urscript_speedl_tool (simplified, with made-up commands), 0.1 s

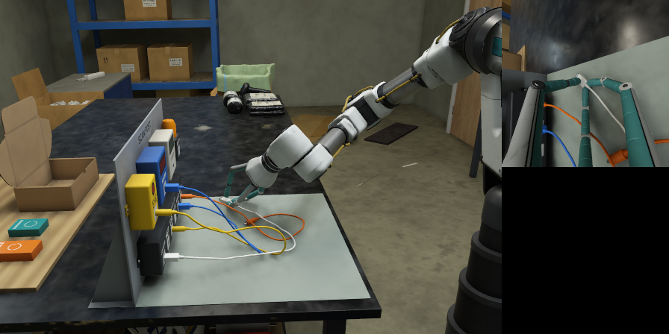R -66 527 1114, -54 71 46, 54 71 -46, 14, tips 0 -18 199, 9 6 199, -10 6 199. Camera 541, -1 36 93, 100 2 0

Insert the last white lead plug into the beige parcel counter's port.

speedl(in_tool([0.000, 0.000, 0.000, 0.00, 0.00, 0.00]), a=5)
rq_move(243)
set_thumb([0.000, 0.000, 0.000])
set_index([0.013, -0.006, 0.010])
set_middle([-0.017, 0.005, 0.010])
